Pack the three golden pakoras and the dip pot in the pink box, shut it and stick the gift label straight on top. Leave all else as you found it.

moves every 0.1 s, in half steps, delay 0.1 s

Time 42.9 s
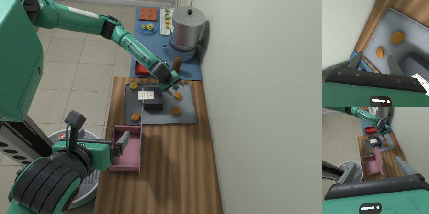C557 R477624306519566573598483489110e421648213 L546722421552583517423555467070e451672478

L506542519543536527500
L502544520543536529500
L499542522541536529500
L499542522539536531500
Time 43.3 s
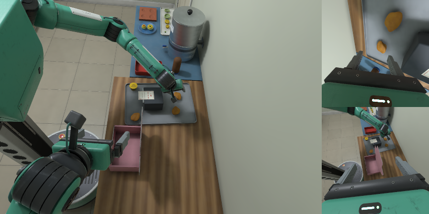C557 R477624306519566573598483489110e421648213 L548733426542585533409541508070e458669470

L495544524538534533500
L493540523537532531500
L496530520529526524500
L496520514520518517500
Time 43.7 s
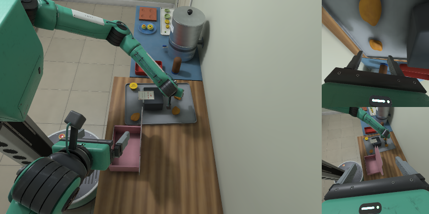C557 R477624306519566573598483489110e421648213 L548742431533581549410512541070e463668462

L497510508511510509500
hold
hold
hold
